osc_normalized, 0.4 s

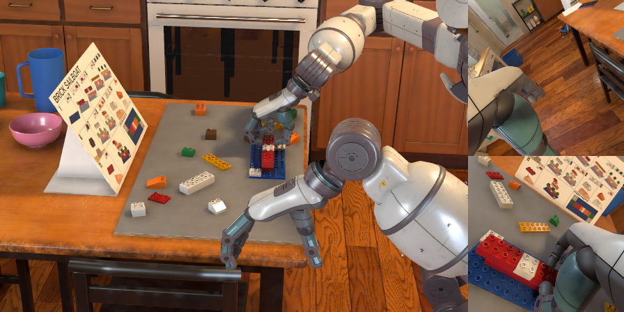R 640 -227 41, 1 1 -100, 100 -3 1, 13, tips 24 34 133, 27 81 135, 9 55 78. L 620 594 230, 0 0 -100, -100 0 0, 119, tips 21 13 152, 30 -130 154, 6 -130 154. Base. Camera 632 1672 969, 5 -89 -45, -100 -6 1

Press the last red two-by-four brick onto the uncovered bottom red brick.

[-0.001, -0.001, -0.024, 0.000, 0.000, 0.000, 1.00, -0.002, -0.009, 0.004, -0.001, 0.007, 0.007, 0.000, 0.000, 0.000, 0.000, 0.000, 0.000, 0.000, 0.000, 0.000, -1.00, 0.000, 0.000, 0.000, 0.000, 0.000, 0.000, 0.000, 0.000, 0.000, 0.000, 0.000, 0.000]
